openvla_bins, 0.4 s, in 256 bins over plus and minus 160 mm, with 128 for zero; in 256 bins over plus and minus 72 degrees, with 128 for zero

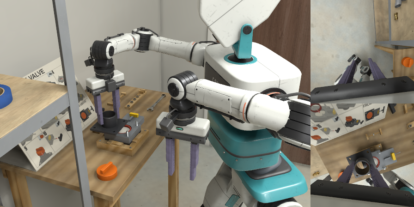R -170 51 1368, 2 89 46, 79 -30 53, 57. L 73 186 1017, 2 88 47, -93 -16 34, 50. Base. Camera 804, -2 -89 -46

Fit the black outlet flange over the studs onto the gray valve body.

158 120 150 128 129 129 95 128 128 128 128 128 128 99 128 128 128
